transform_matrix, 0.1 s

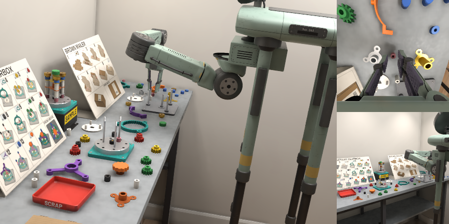R 584 -305 43, 0 0 -100, -100 6 0, 25. Base. Camera 124 1693 600, 18 -93 -31, -97 -22 10
matrix: -0.055 -0.998 -0.003 0.584 -0.998 0.055 -0.003 -0.305 0.003 0.002 -1.000 0.043; gripper: 0.025
base: 0.000 0.000 0.000

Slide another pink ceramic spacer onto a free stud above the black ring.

matrix: -0.055 -0.998 0.002 0.584 -0.998 0.055 -0.003 -0.303 0.003 -0.002 -1.000 0.027
